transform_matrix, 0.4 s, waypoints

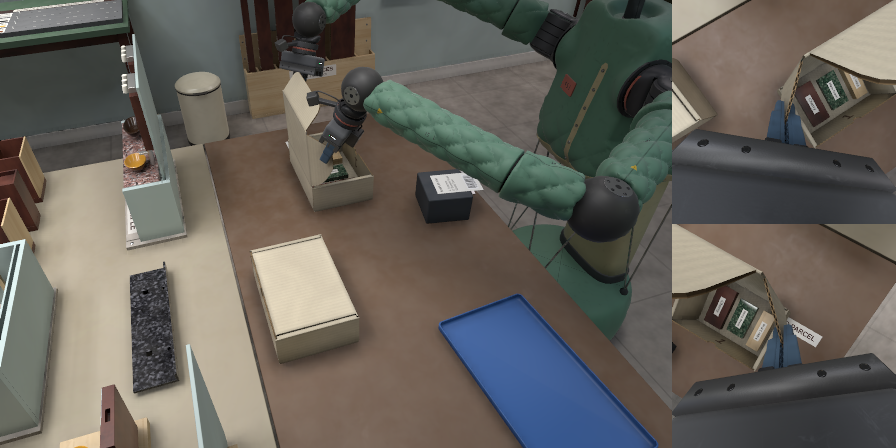R 924 -176 178, 30 31 -90, 69 -72 -2, 2. L 918 118 177, 32 -30 -90, -66 -75 2, 2. Base. Camera 1163 1108 845, -19 -73 -65, -96 28 -2
right matrix: 0.656 0.690 0.304 0.924 0.616 -0.723 0.312 -0.176 0.436 -0.018 -0.900 0.178; gripper: 0.002
left matrix: 0.678 -0.663 0.317 0.918 -0.590 -0.748 -0.304 0.118 0.439 0.019 -0.898 0.177; gripper: 0.002
base: 0.000 0.000 0.000

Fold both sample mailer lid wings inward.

right matrix: 0.848 0.183 0.497 0.903 0.163 -0.983 0.084 -0.150 0.504 0.010 -0.864 0.173; gripper: 0.000
left matrix: 0.857 -0.146 0.495 0.898 -0.131 -0.989 -0.066 0.091 0.499 -0.008 -0.867 0.173; gripper: 0.000
